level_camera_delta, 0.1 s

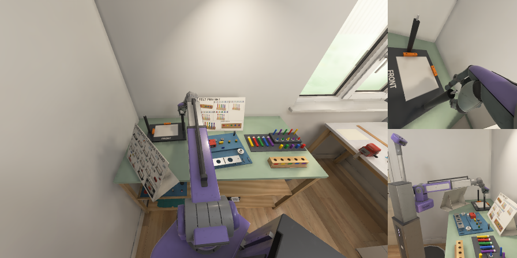R -94 646 854, 0 100 0, -63 0 78, 0, tips 2 37 121, 29 59 122, 6 35 80, -8 31 74, -18 32 65. Base. Head -49 44. Camera 1667, 0 69 72, 100 0 0

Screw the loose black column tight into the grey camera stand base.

Rt512510498i495491497m500500500r500500500l500500499 B500500500
